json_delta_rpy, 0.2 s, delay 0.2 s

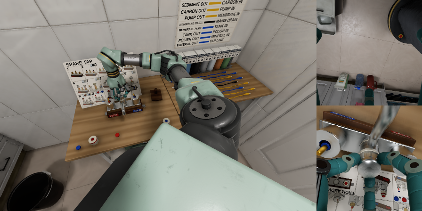R 520 -362 140, 0 0 -100, 82 57 0, 30, tips 0 -23 146, 20 11 147, -19 12 146. L 344 385 337, 0 0 -100, 0 -100 0, 142, tips 0 82 147, 71 -41 147, -71 -41 147. Base. Head -57 50. Camera 67 -63 652, 34 -54 -77, -84 -54 0

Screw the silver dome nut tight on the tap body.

{"right": {"grip": 0.27, "thumb": {"thumb_x": 0.0, "thumb_y": -2.8, "thumb_z": 0.4}, "index": {"index_x": 2.3, "index_y": 2.1, "index_z": 0.5}, "middle": {"middle_x": -2.4, "middle_y": 1.7, "middle_z": 0.3}}}
